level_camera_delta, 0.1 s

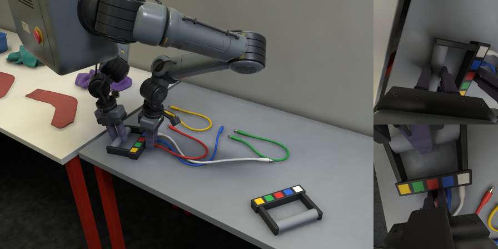R -152 767 1046, -13 99 4, 33 0 95, 12. L -267 769 1085, 20 98 -7, 92 -21 -32, 27. Base. Camera 1589, -2 55 83, 100 4 0

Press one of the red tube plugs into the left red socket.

R502500499500500499513 L498500501500500500473 B500500500
